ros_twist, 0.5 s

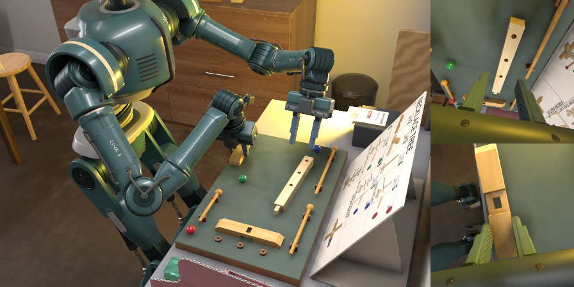R 350 -5 57, -3 36 -93, 100 7 -1, 29. L 527 -5 130, -4 -43 -90, 100 -9 0, 40. Base. Camera 777 -987 853, -37 72 -58, 91 41 -6

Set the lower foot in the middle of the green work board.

right_twist: {linear: {x: 0.098, y: -0.166, z: 0.034}, angular: {x: 0.00, y: 0.01, z: -0.06}}
right_gripper: {position: 0.000}
left_twist: {linear: {x: 0.000, y: 0.000, z: 0.000}, angular: {x: 0.00, y: 0.00, z: 0.00}}
left_gripper: {position: 0.040}
cmd_vel: {linear: {x: 0.000, y: 0.000}, angular: {z: 0.000}}
